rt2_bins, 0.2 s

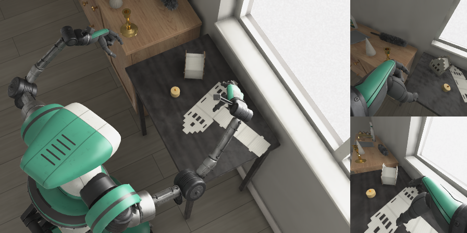R 696 -92 973, -15 44 -89, 88 48 8, 96, tips 15 -12 123, 21 106 124, 4 106 125, -13 107 122, -28 104 102. L 515 359 989, 29 -65 -70, -87 -49 9, 40, tips 15 -8 125, 15 -83 126, 6 -43 73, -10 -40 66, -21 -39 59. Base. Camera 37 -542 2450, 28 31 -91, 76 -65 2

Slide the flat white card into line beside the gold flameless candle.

0 134 130 91 127 129 110 0 128 128 128 128 128 128 128 128 128 128 128 128 128 128 128 147 106 108 129 129 121 133 128 136 128 128 119 128 128 128 128 128 128 129 128 128 129 128 128 128
